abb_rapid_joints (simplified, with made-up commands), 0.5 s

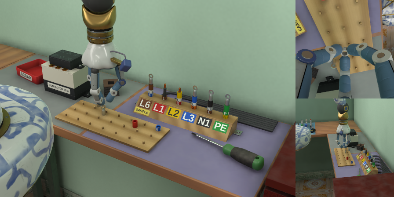R joints 5 39 17 121 -26 24 -109, 439 60 785, -1 0 -100, -78 63 1, 11, tips 0 -14 147, 12 7 146, -11 7 146. Torso joints 519. Base. Camera -151 -544 1243, 69 54 -48, 62 -78 1
MoveAbsJ [5.2,38.7,16.5,121.2,-26.0,23.7,-109.1], v10, fine, tool0;
g_MoveTo 11.1;
Set_thumb [0.0,-13.6,146.5];
Set_index [11.8,6.5,146.2];
Set_middle [-11.5,7.0,146.4];
Set_torso [518.9];
Set_base [0.0,0.0,0.0];

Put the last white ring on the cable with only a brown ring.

MoveAbsJ [7.5,37.9,14.4,113.0,-16.5,31.4,-101.3], v150, fine, tool0;
g_MoveTo 8.4;
Set_thumb [0.0,-12.4,145.6];
Set_index [10.9,5.8,145.7];
Set_middle [-10.5,6.1,145.7];
